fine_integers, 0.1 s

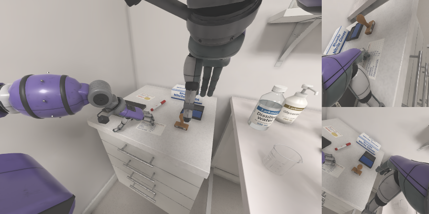R 415 65 1104, 0 0 -100, 100 0 0, 96, tips 15 -12 123, 21 106 124, 4 106 125, -13 107 122. L 474 309 872, 8 21 -97, -74 67 9, 96, tips 15 36 106, 21 -130 106, 4 -130 108, -13 -131 105. Camera 196 39 1218, 76 37 -53, 44 -90 0
41505,6468,110433,22213,22207,10,9600,1492,-1201,12307,2112,10562,12425,393,10631,12533,-1256,10666,12164,47437,30880,87245,-12002,27243,2437,9600,1510,3608,10600,2053,-13008,10649,358,-13038,10781,-1270,-13097,10453

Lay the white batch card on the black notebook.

41526,6471,110424,22215,22204,11,9600,1492,-1200,12307,2113,10562,12425,393,10631,12533,-1256,10666,12164,46400,30939,87046,-12004,27273,2493,9600,1454,3579,10618,2099,-12934,10713,387,-13023,10785,-1265,-13098,10448
